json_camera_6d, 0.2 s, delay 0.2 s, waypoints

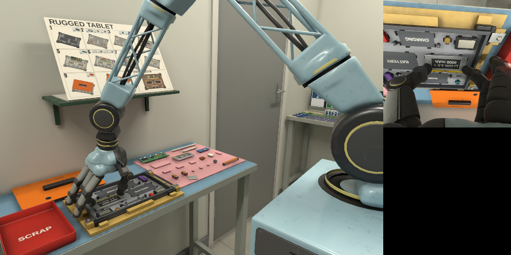R -269 213 824, -14 91 39, -74 17 -66, 71, tips 0 -48 176, 30 103 173, 0 46 178, -30 103 173. Base. Camera 461, 0 -97 -25
{"arm": {"position": [-0.269, 0.213, 0.824], "rotation": [0.663, 0.379, -0.645, -0.735, 0.166, -0.657], "gripper": 0.071, "thumb": [0.000, -0.048, 0.176], "index": [0.030, 0.103, 0.173], "middle": [0.000, 0.046, 0.178], "ring": [-0.030, 0.103, 0.173]}, "base": [0.000, 0.000, 0.000]}

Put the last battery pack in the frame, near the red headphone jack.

{"arm": {"position": [-0.269, 0.197, 0.820], "rotation": [0.661, 0.383, -0.645, -0.737, 0.168, -0.655], "gripper": 0.087, "thumb": [0.000, -0.056, 0.176], "index": [0.030, 0.124, 0.157], "middle": [0.000, 0.054, 0.178], "ring": [-0.030, 0.125, 0.156]}, "base": [0.000, 0.000, 0.000]}
